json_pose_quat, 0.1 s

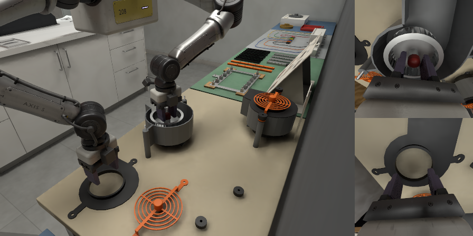R 285 -420 61, -1 -1 -100, 1 100 -1, 60. L 313 -138 108, 0 0 -100, 39 92 0, 34. Base. Camera 711 -693 535, -45 71 -54, 85 53 -1
{"right": {"position": [0.285, -0.420, 0.061], "rotation": [0.003, -0.006, -1.000, 0.003], "gripper": 0.060}, "left": {"position": [0.313, -0.138, 0.108], "rotation": [0.001, -0.197, -0.980, 0.000], "gripper": 0.034}, "base": [0.000, 0.000, 0.000]}

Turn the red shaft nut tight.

{"left": {"position": [0.313, -0.139, 0.108], "rotation": [0.001, 0.041, -0.999, 0.000]}}
